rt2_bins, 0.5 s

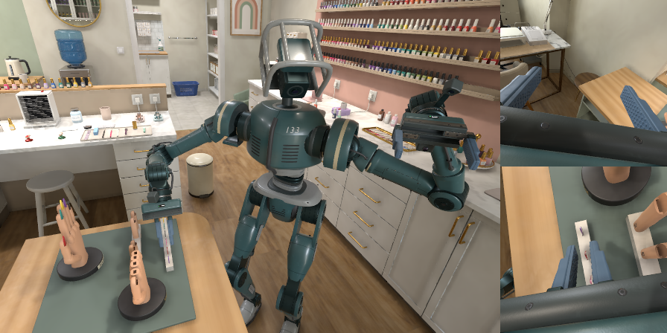R 502 -165 66, 40 43 -81, 74 -68 0, 18. L 378 423 444, 97 11 -23, 10 -99 -2, 110. Base. Camera 957 333 652, -79 -40 -46, -47 88 3

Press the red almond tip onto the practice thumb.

0 129 129 119 128 128 128 213 128 128 128 128 128 128 0 128 128 128
